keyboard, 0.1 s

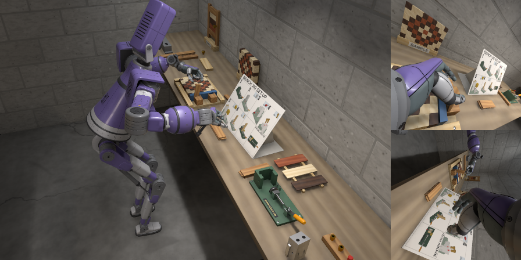R 136 939 1336, 74 61 27, -34 0 94, 43, tips 15 18 125, 24 76 126, 6 76 125, -10 41 66. L 12 991 1869, 28 40 -87, -95 -3 -32, 28, tips 18 -18 125, 15 -79 125, 6 -43 70, -10 -41 61. Base. Camera 1966, 0 59 81, 100 0 0

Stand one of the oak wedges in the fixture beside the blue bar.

L> r1
